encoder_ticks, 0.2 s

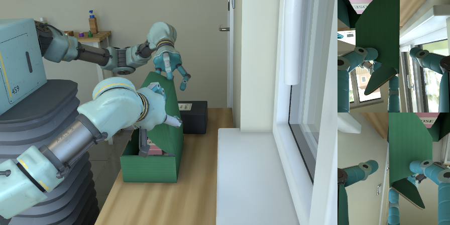R joints 57 47 -45 107 -94 70 60, 516 -97 982, 18 87 -46, -87 36 34, 55, tips 0 -35 146, 30 19 147, -31 18 146. L joints 50 45 -34 109 -101 77 60, 510 111 984, 20 -86 -46, 86 38 -34, 55, tips 0 36 147, 30 -19 147, -31 -17 146. Torso joints 290. Base. Camera 664 -863 1319, -16 90 -40, 99 14 -7
2693,2586,1541,3264,979,2843,2727,55,0,-35,146,30,19,147,-31,18,146,2618,2564,1665,3287,900,2930,2730,55,0,36,147,30,-19,147,-31,-17,146,290,0,0,2048

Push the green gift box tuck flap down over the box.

2608,2612,1578,3323,1019,2783,2595,56,0,-35,146,29,21,147,-30,18,146,2523,2579,1715,3344,936,2876,2598,55,0,36,147,29,-21,147,-31,-17,146,291,0,0,2048
